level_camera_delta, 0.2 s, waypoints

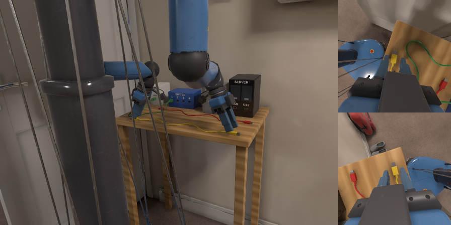R 212 338 832, 32 91 -25, -62 0 -79, 33. L -173 339 1053, -39 91 14, 35 0 94, 33. Base. Camera 369, -2 31 95, 100 6 0

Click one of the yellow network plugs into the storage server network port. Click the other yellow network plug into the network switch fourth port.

R500511500500500500500 L500510500500500500500 B500500500
